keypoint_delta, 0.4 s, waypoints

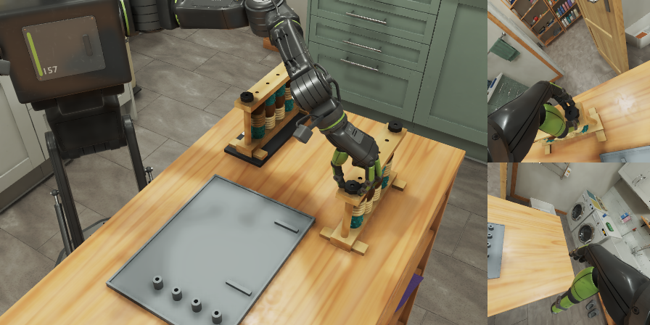R -440 596 610, 0 100 0, 34 0 -94, 96, tips 15 -12 123, 21 106 124, 4 106 125, -13 107 122, -28 104 102. L 208 757 788, 1 100 -1, -92 1 40, 25, tips 17 -26 124, 25 -66 126, 6 -66 125, -10 -40 62, -21 -39 56. Base. Camera 938, -1 66 75, 100 2 0

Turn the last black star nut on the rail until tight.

R500501499 L500503500516500497483500504t499484496i498511497m500507498r500500496l500500497 B500500500
